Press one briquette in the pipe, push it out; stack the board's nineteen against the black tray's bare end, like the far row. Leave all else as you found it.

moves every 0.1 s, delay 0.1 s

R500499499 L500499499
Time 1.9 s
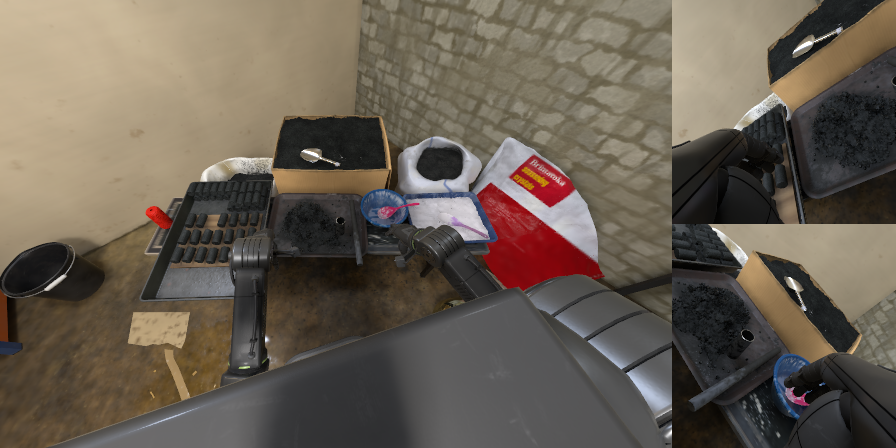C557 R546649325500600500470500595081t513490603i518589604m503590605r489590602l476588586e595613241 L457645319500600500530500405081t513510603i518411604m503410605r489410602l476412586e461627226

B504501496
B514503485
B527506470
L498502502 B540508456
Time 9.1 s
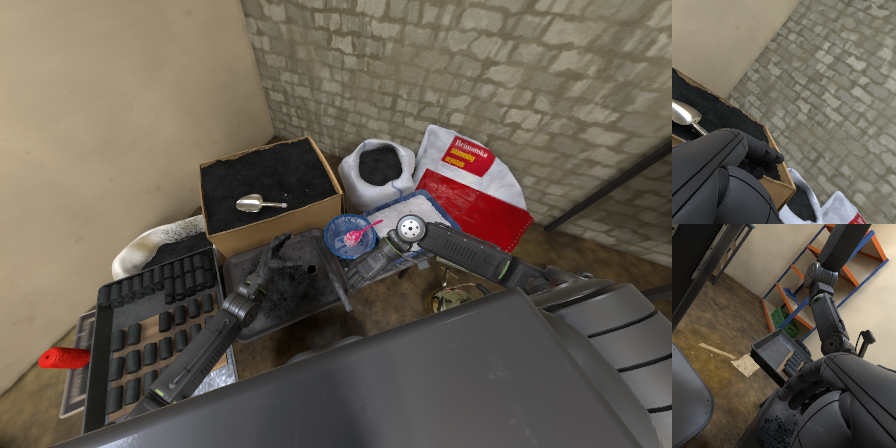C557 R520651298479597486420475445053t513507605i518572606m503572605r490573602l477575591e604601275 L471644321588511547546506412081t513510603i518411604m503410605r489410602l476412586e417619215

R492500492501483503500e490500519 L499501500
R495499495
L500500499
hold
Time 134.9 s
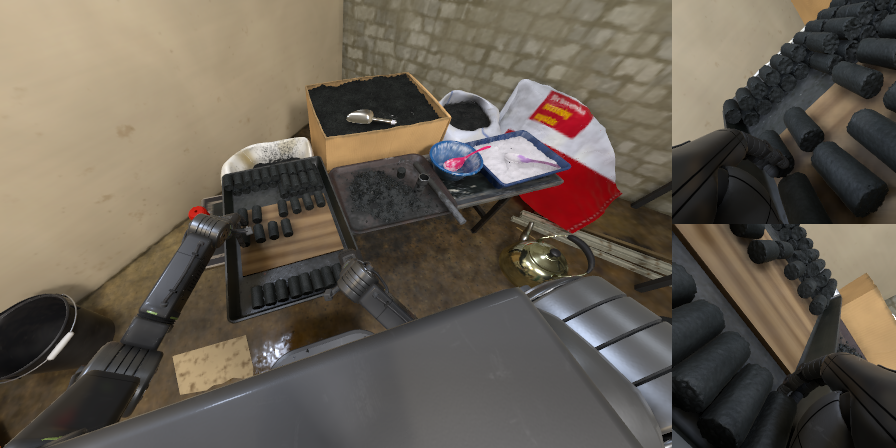C557 R512663313520598506470500595059t513504605i520575606m506575606r491536547l482535543e568625240 L425659341503600501525500403069t513501605i520420606m506420606r492466555l482467550e414613244

Rt500498500i500502500m500502500 L500502500t500496500i500502500m500505500
R501496500t500498500i500503500m500503500 L500499499t500498500i500497500m500501500
R501486500500500501500t500494500i500506500m500506500r500500501l500500501 L501491494t500493501i499500500m499502500r500500498l501499498
R498475502499500503500t500494500r500499503l500500503 L503484486499499501500t500492501i499502500m499503500
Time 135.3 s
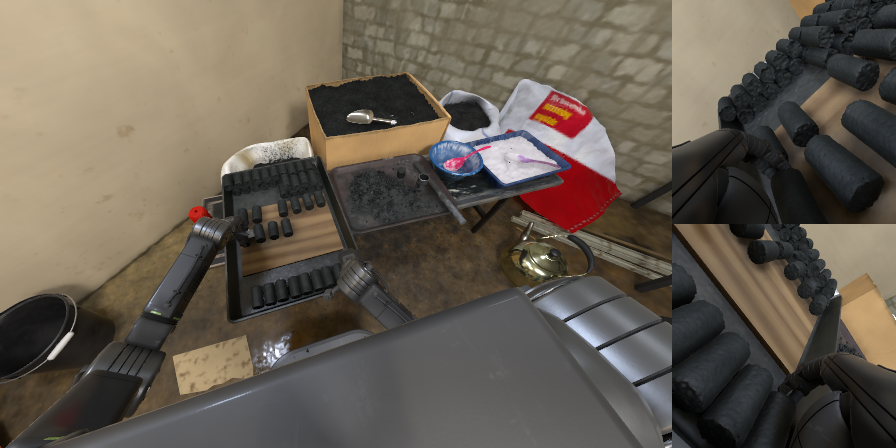C557 R512662314520598506470500595065t513501605i520579606m506579606r491536547l482535543e568625240 L425661341503600501525500403060t513498605i520424606m506425605r492466555l482467550e414613244

R483472511497499509500l500499503 L507480471499499503500t500491500i500504500m500506499r500500498
R466477523496499514500r500499505l501498504 L511482455498498506500t500492500r500500498l500500498
R453486532495499516500l500499503 L514488444498498508500r500500498
R447492537495499516500r500500503l500500502e462505540 L515494440498498508500r500500498l500500498
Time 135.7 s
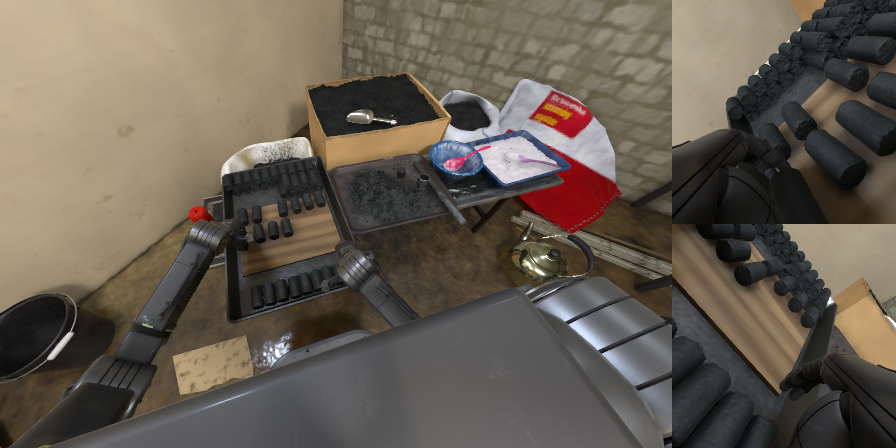C557 R507655317511599503469500595074t512496605i520583606m506583606r491535551l482534546e564626244 L427655333499600500526500403058t513496605i520425606m505426605r492466553l482466547e412614238

R445497538495499516500r500500502l500500501e472500550 L515498439497498508500r500500498l500500498
R445498538496499515500l501500501e482495559 L515500438497498508500
R446500539496499514500r500500501e487490564 L515502438497498509500t499492500r499500498l500499498
R447501539497499513500r500500501l500500501e487485565 L516506440497499508500e513506453
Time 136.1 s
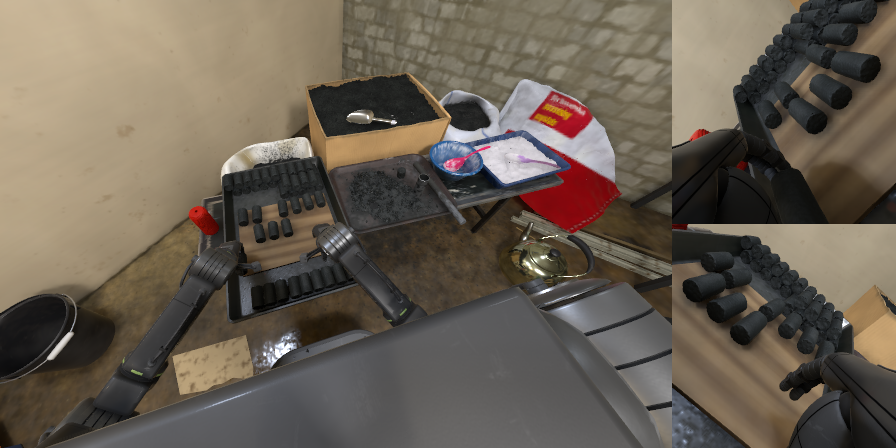C557 R488653329493600497468501595074t513496605i520583606m506583606r491534554l482533549e553627260 L432654312489599497528500404058t513496605i520425606m506426605r492466550l482467545e410616222

R448502540497499512500e484479564 L513512447497499507500e519507454
R450503540497499511500e481475559 L511518457498499505500t500492500r500499498l500499499
R459505537r500499501e477477546 L507520473
R470508532499500505500 L504519487
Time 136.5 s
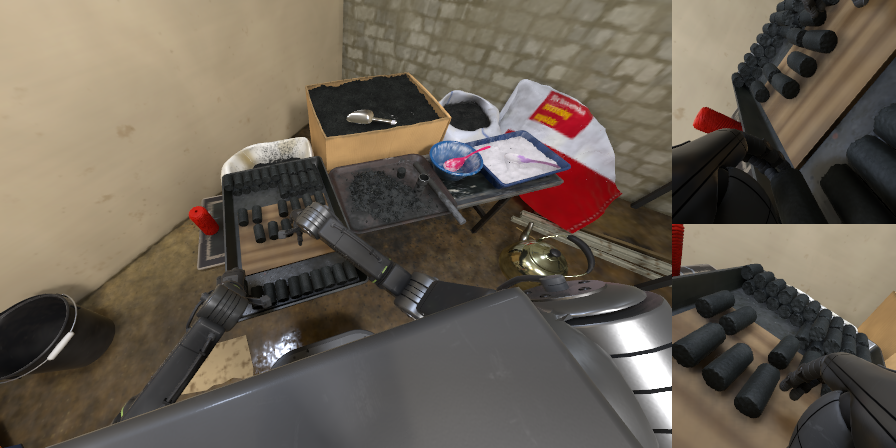C557 R466654345478597492467501594074t513496605i520583606m506583606r491534555l481533550e545618286 L437659292481598494530500405058t513497605i520426606m506426605r491465548l482465543e415617205

R484506520 L501513495
hold
L501501499
hold
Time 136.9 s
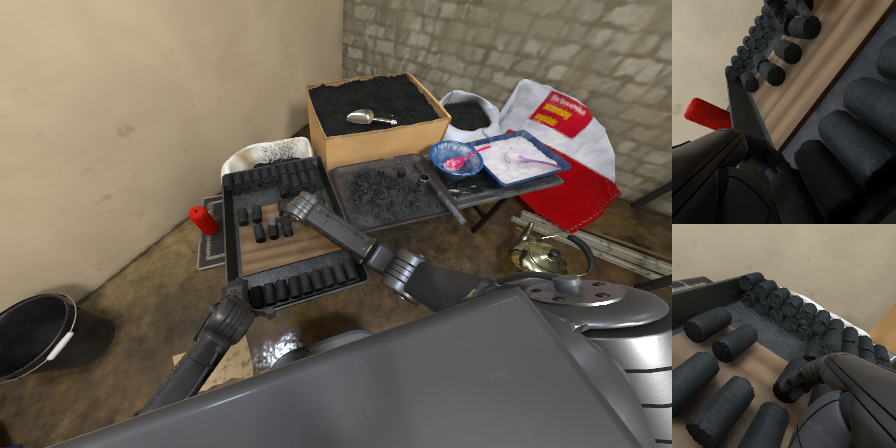C557 R460656351476597491466501594074t513496605i520583606m506583606r491533556l482533550e541616290 L437663289480598494530500405058t513497605i520426606m506426605r492465547l482465543e416617203

hold
R500500500
R500501500t500502500i500498500m499498500 Lt501494500i500502500m500504500r500499500
R500509500500501500500t500508500i500493500m499492500 L500500500t500498500i500501500m500501500
R501517499t500511500i500489500m500489500 Lt500501500i500499500m500499500r500501500
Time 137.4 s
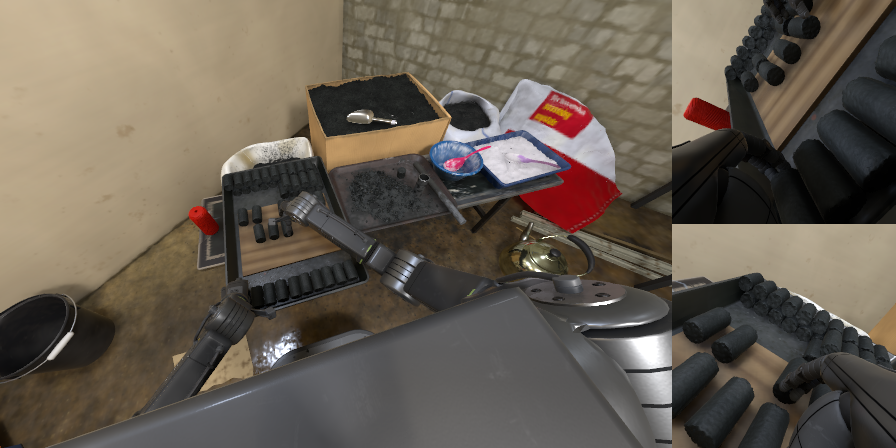C557 R460656351475596491467500594072t513497605i520581606m505581606r491533556l482533550e541616290 L437663290480598494530500405059t513497605i520425606m506426605r492464547l482465543e416617203

R501517499t500510500i500490500m500490500 Li500498500m500499500r500501500
Rt500502500i500501500m500500499r500500499l501500500 Lt500502500i500498500m500498500
Rt500506500i499500500m500499499r500500498l501500498 L500499500t500502500i500497500m500497500
R501500499t500508500r500500497 L500496500t500505500i500494500m500493500r500500501l500501501
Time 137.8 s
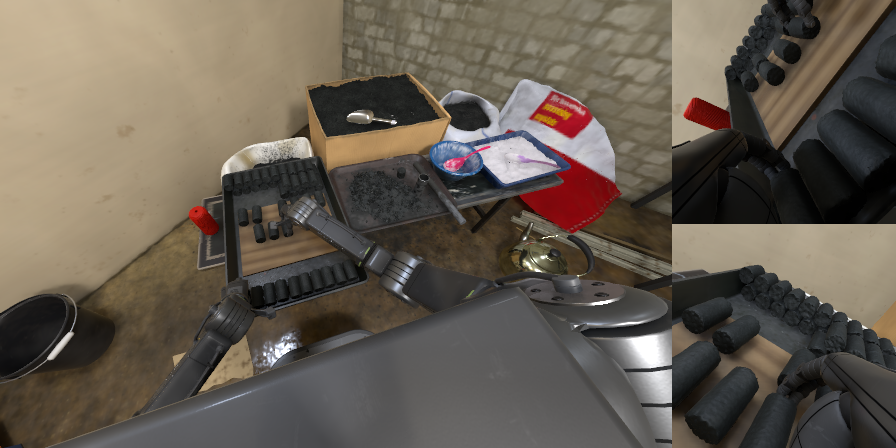C557 R460661351475596491467500595060t513503605i520576606m505576605r491533555l482533549e540616289 L437663290480598494530500405064t513500605i520423606m506423605r492465547l482465543e416617204

R502489497t500509500i499495500m500495500 L500487499l500500502
R503478493t500509500m500494500r500500498l500500498 L498478501501500498500t500504500i500496500r500501505l500501503
R507470479501501500500i500494500m500493500r500500498e518504497 L491474512502499492500t500503500r500501504
R512470463r500500498l501500498 L484476526504498487500l501502504
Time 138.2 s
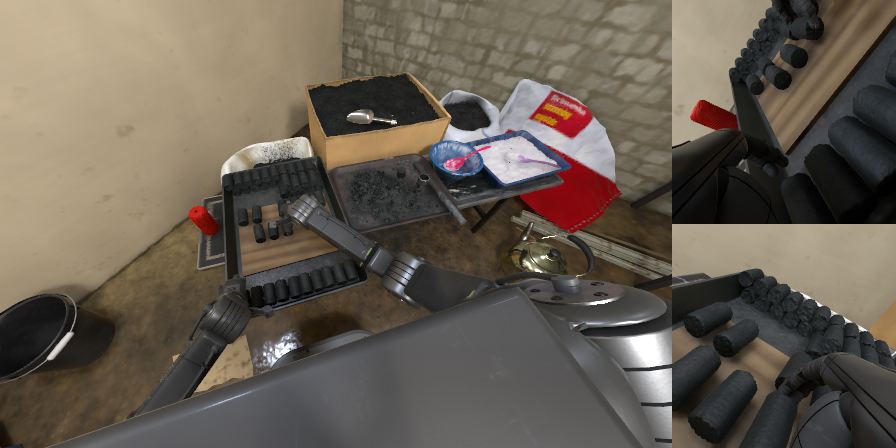C557 R461657350475596491468500595058t513504604i520575605m505575605r492533552l482533547e541617288 L437658290482598494530500405074t513504605i520417606m506418605r492466551l481466545e415617203

R516477449i500495500m500494500r500500498l501501498 L483483542506497483500r500500502
R517485442i500496500r500500498 L486491552507497483500l501501503
R518493439499501500500 L492496558506497483500r500500502
R519497438t500510500r500501498l500500498 L497498561506498485500r500500502l500500501
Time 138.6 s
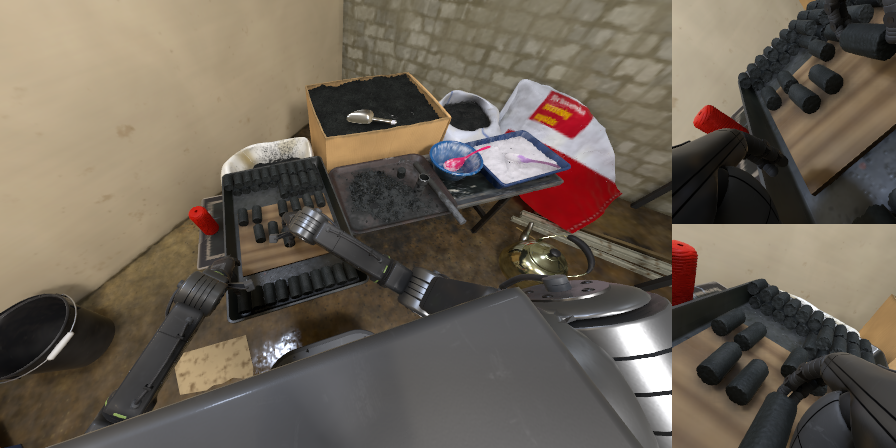C557 R466649333475597493469499595058t513504604i520575605m505575605r492533550l482534545e550621282 L432653305501600500533500406075t513505605i520417606m506418605r492466553l482467549e412616210

R519501437e527510463 L502499561505498486500
R519503439 L505501561505498488500
R517508444 L509502560505498489500
R514512453r500501499l500501500 L511504558504499491500
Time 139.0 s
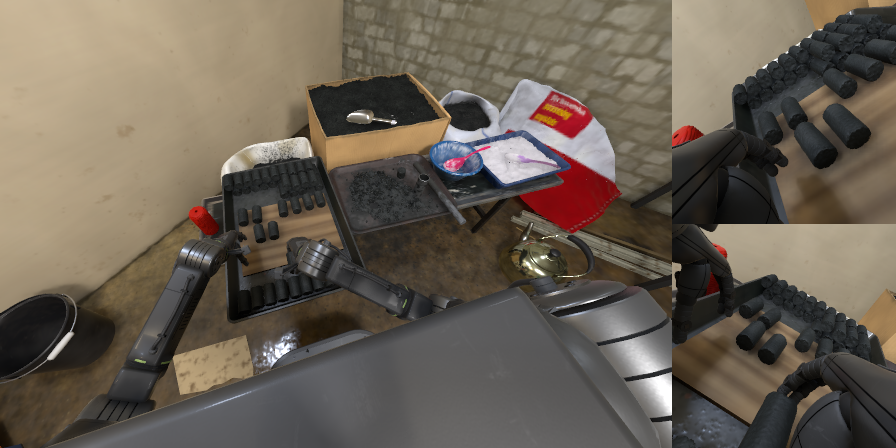C557 R473650312475597493469499595058t513504604i520575605m505575605r492534548l482534543e559625269 L432654326517598506535499406075t513505605i520417606m506418605r492466555l482467550e415618226

R509516468 L511506549
R505517483 L509507537502500498500
R502513494 L506506522
L503503510501500500500
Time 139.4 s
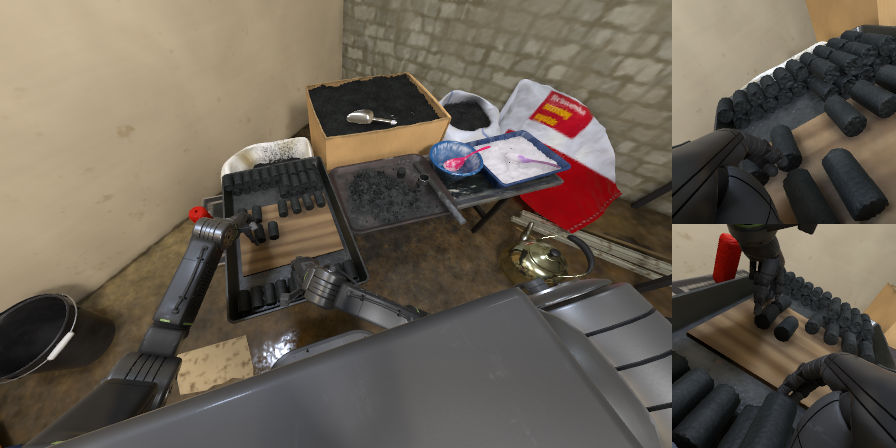C557 R476655302475597492469500595058t513504604i520575605m505575605r492535548l482535543e565626260 L435656343524597509536499407075t513505605i520417606m506418605r492466555l482467550e421617241

hold
R500500499500501500500
hold
hold
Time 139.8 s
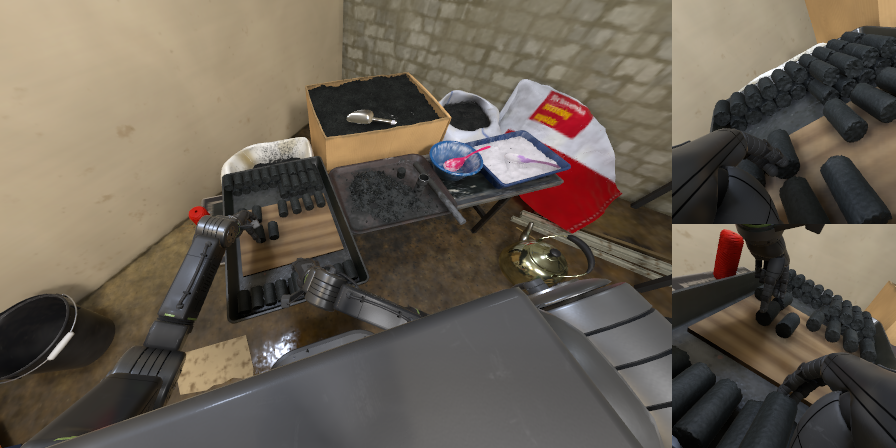C557 R476656301475597492470500595058t513504604i520575605m505575605r492535548l482535543e565626259 L436656344524597509536500407075t513505605i520417606m506418605r492466555l482467550e422617244

Rt500507500i500497500m499496499r500501499 L500509499500499500500t500498500i500502500m500503500
R500501499t500502500i500499500m500499500r500501500 L500517499t500493500i500508500m500509500
Rt500499500i500501500m500501500r500499500 L501517500500499500500t500489500i500511500m500512500
R500500500t500499500i500501500r500499500 L501510500t500490499i500510499m500505500
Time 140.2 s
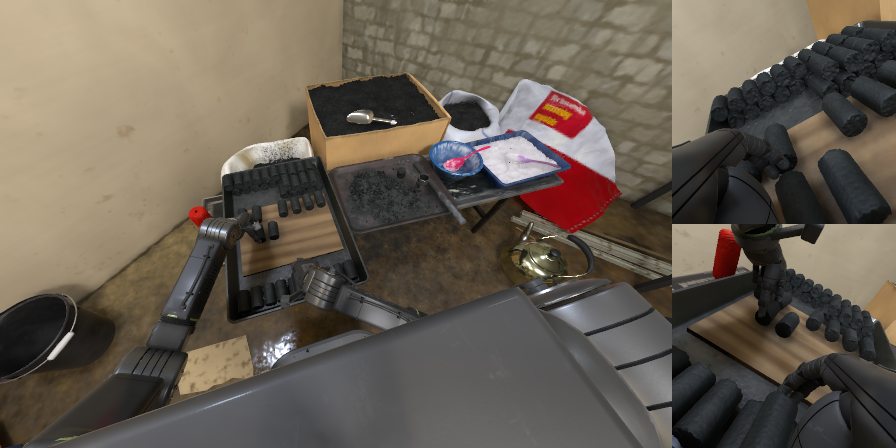C557 R476656301475597492470500595059t512503604i520575605m505575605r492536547l482535543e565626259 L436660344524597509537500407064t513500605i520423606m506423605r492466555l482467550e423618244

R500499500t500498500i500502500m500502500 L500503500t500498500i500503500m499500500
R500496500t500498500i500503500m500502500 L500499499i500499500m500502500
R500486500t500494500i500506500m500505500r500500501l500499501 L500492498t500493501i499501501m500505500r500500498l500499498
R501476503501500499500t500494500m500506500r500499503l500500502 L501483494t500491500i499503500l501500498e493499496
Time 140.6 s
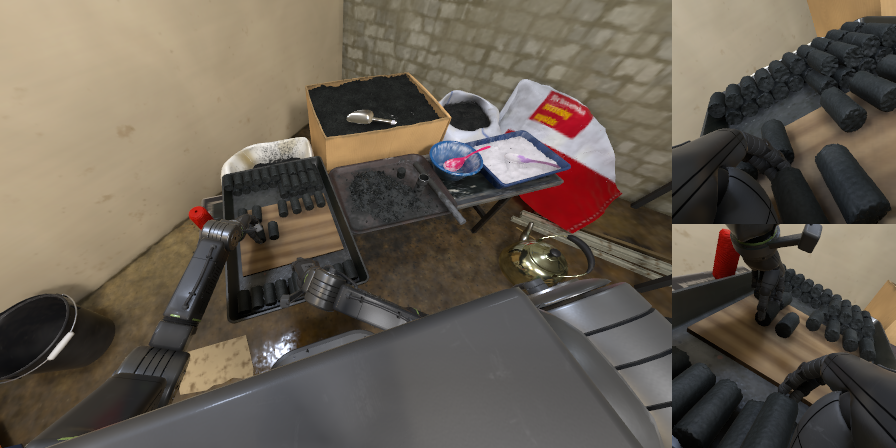C557 R476656301475597492470500595064t512501604i520578605m505578605r492535547l482535543e565626259 L436661344524597509537500407060t513498605i520425605m505426605r492466555l482467550e423618244

R504474520501500496500r500499506l500499503e493498522 L505476483t500491500i499504500m500505499r500500497l501500498e490501487
R507479540502500494500i500501500l501498503 L509474471i500504500m500506499l501500498
R510487556502500493500l501498503 L513478460500501500500r500500498l500500498
R511493562502500493500r500500502l500499503 L515482454r500500498l500500498
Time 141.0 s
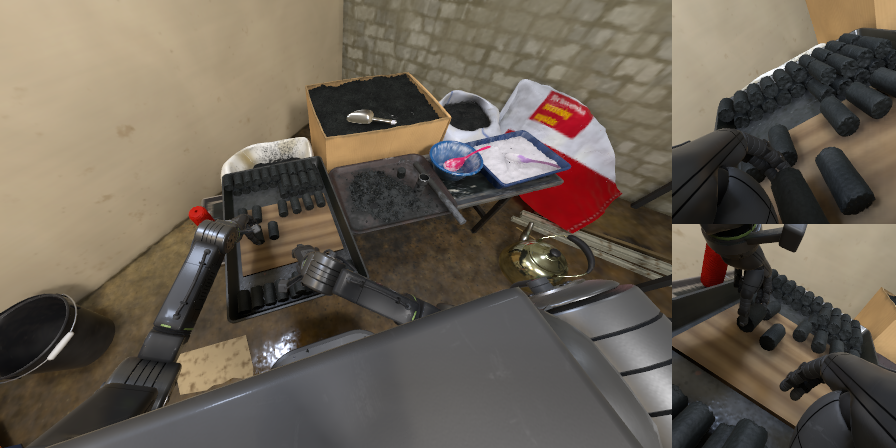C557 R477648310480598494470500595075t512496604i520583605m505583605r492534553l482533547e563625265 L438653338524597510537500407058t513497605i520426606m505426605r492466552l483467547e421618240

R512497563502501494500 L518488451500502500500r500500498l500500498
R512498563502501494500r500500502 L521492451
R511499563502501495500l500500501 L524495452499502500500r500499498l500499498
R510499563502500495500e493484537 L526497453499502500500
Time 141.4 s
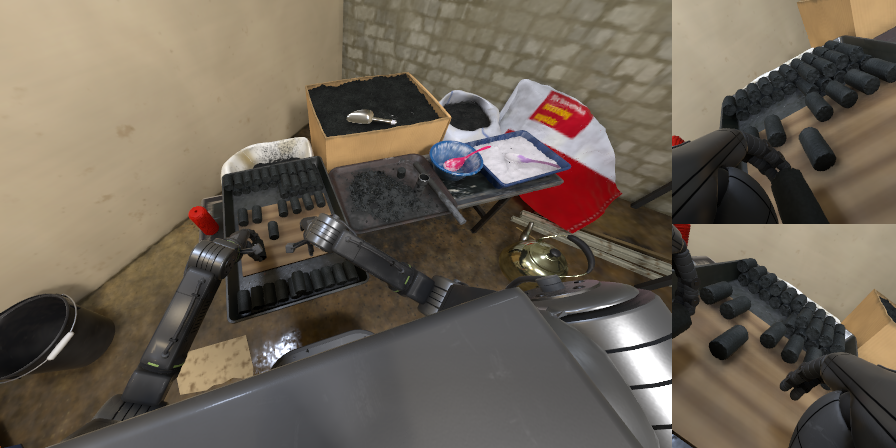C557 R481647332487599495471501596075t512496604i520583605m505583605r492533555l482533549e560622278 L444649322524597510536501407058t513497605i520426606m505427605r492467550l482467545e419620226

R510500563502500495500e492482536 L529499455500503499500
R510501564502500495500e490481535 L532500456500503499500
R510503564502501496500e486480532 L535502459r500499499l500499499
R509506563502501496500e483479531 L535504464499503500500
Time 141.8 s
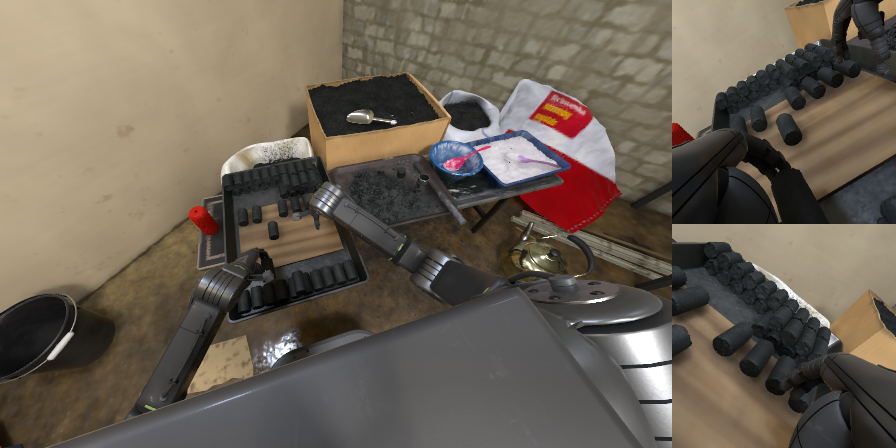C557 R484647355494600497470501596075t512495604i520583605m505583605r492533556l482533550e557616290 L454649306524597509533501406058t513497605i520426606m505427605r492466548l482466544e421621213

R507509562502501497500 L531509476
R505513559502500497500 L525514487
R502518547 L515516496500501500500r499499499
R500521532 L507516498
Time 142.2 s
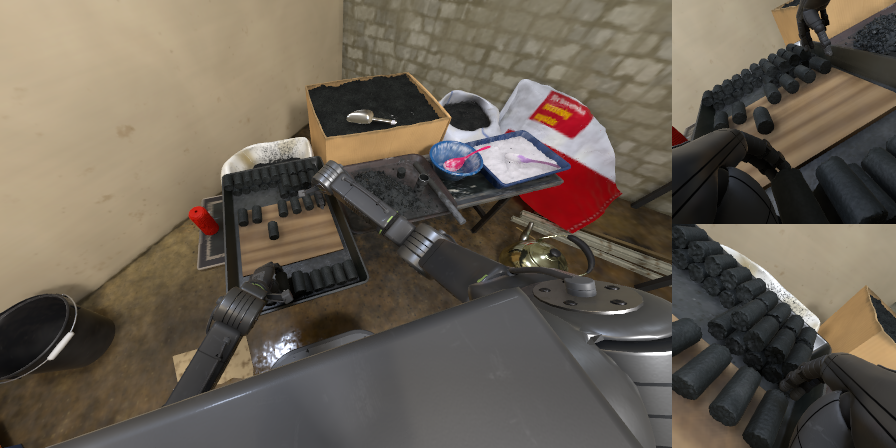C557 R486651377497600498471501596075t512496604i520583605m505583605r492534556l482533550e550608301 L465653298524597508531500405058t513497605i520426606m505427605r492465547l482465543e427622205

R499516516 L502510499
L500505499
hold
hold
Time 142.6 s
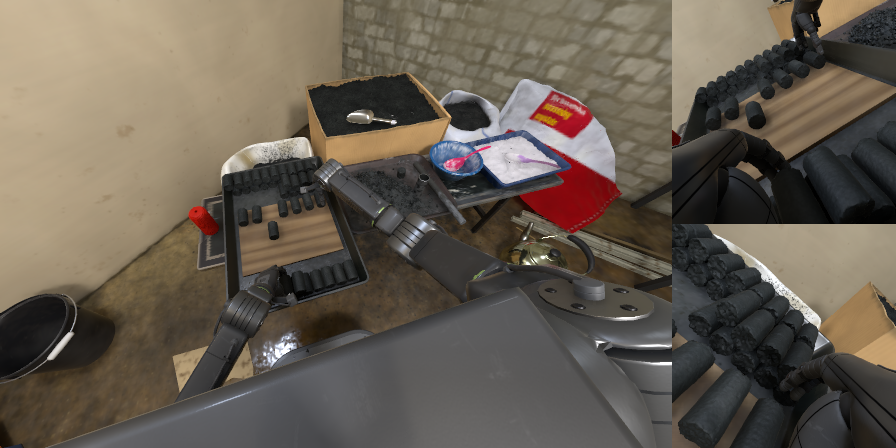C557 R486656383498600499471501596075t512495604i520583605m505583605r492534556l482533550e544604305 L466656298524597508530500405058t513497605i520426606m505427605r491464547l482465543e428623204

hold
hold
R500509500t500506500i500494500m500494500 Lt500496500i500502500m500503500
R500517500t500512500i500489500m500489500 L500500500t500501500i500501500m500501500
R500517500t500512500i500488500m500488500 Li500499500m500499500
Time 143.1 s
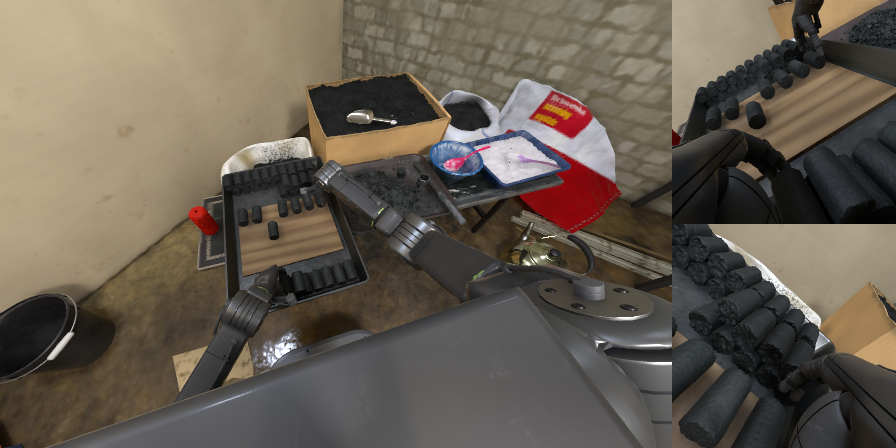C557 R486659383498600499471500596063t512501605i520577605m505577605r492534556l482533550e543604305 L465656298524597508530500405059t513498604i520426606m505426605r491464547l482465543e428623205

R500510499t500504500i500498500m500498500 L500499500t500501500i500498500m500498500
R500503499t501508501i499498501m500499500r500500498l500501499 Lt500501500i500497500m500497500
R501500498t501510501m500498500l501500498 L501497500t500502500i500497500m500497500
R502489494t501510500i499494500m500495500r500500497l501501498 L501491499t500505500i500493500m500492500r500501503l500501503
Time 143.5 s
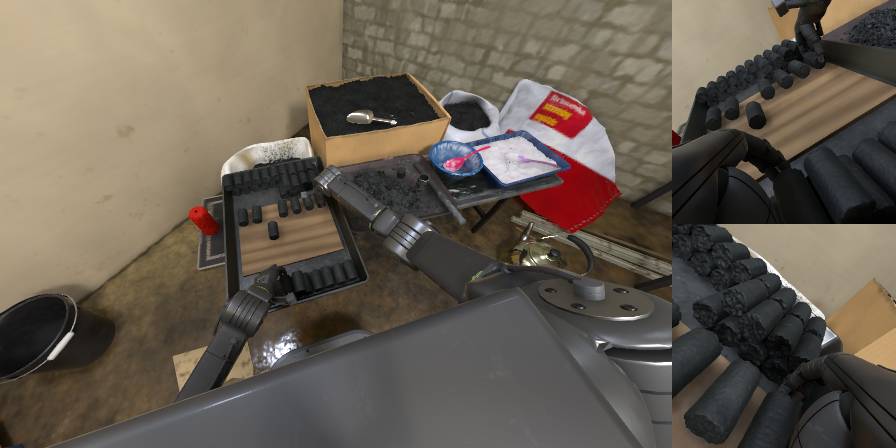C557 R486661383498600499471500596059t513504605i520575606m505575605r492534555l482533549e542604304 L465656298524597508530500405063t513500604i520424606m506424605r491464547l482465543e428623205

R504479487500500501500t500509500l501500498 L500484501e495500506
R509473470500500502500r500500498l500500498 L497478507r500502504l500501505
R515475453499500503500i500495500r500500498l500500498 L494477516m500499500r500501504
R519480440499500504500r500500498l500500498 L490481527500501500500r500500503
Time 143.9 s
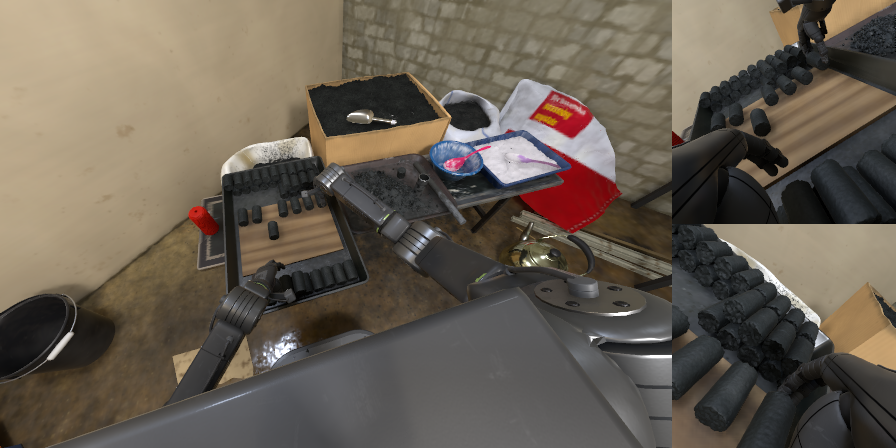C557 R488654377497600499471500596058t513504605i520575605m505575605r492533552l482533546e548607302 L465651299524597508530500405075t513504604i520417606m506417605r491466551l482466547e427623206

R520485435498499504500e548520465 L487488536r500499503l500500501
R517490432498499504500r500500498l500500498e543517464 L485495541r500500502l500500501
R512494431498499505500e537514462 L484498543
R507497430498500505500e530514460 L484499544r500500501l501500501
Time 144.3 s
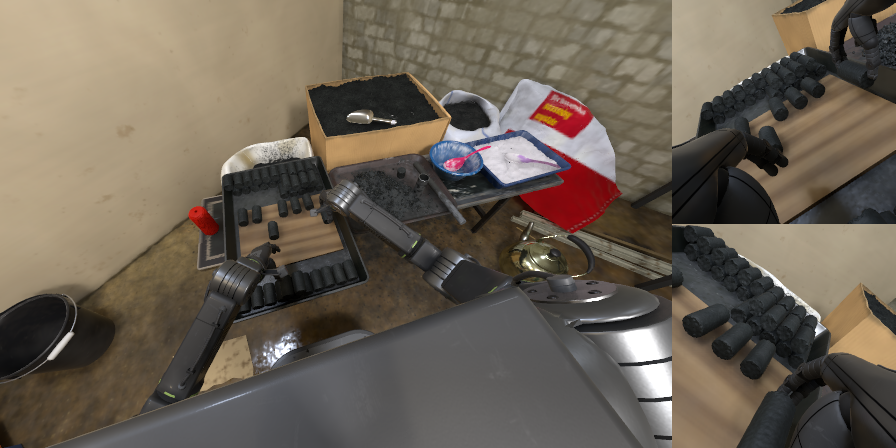C557 R495649352491600498471499596058t512504605i520575605m505575605r492533549l482533544e567616287 L460647314525597507529500404075t513505604i520417606m506417605r491466554l481466549e425623221

R502498430497500505500r499501499l500501499 L484499544r500500501
R498500430497500505500 L484501543
R494500430497499506500 L484502543501501500500l500501501
R489501431498499506500 L484505543
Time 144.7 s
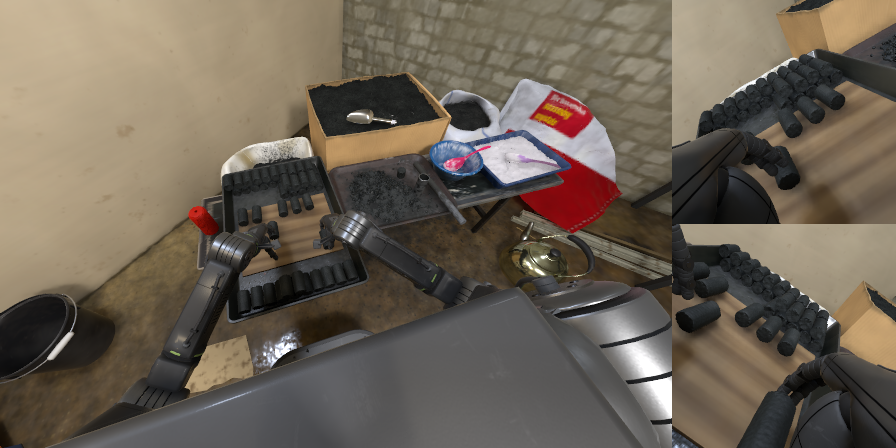C557 R495649331485599496471500596058t512504605i520575605m505575605r491534548l482534543e573620276 L455647328525597507529500404075t513505604i520417606m506417605r491466555l482466550e425622231

R484502433498499506500r500501499l500501500 L484507542
R476506443498500506500 L485511540
R473511456497500506500 L487515535
R478516474e490505485 L491518525
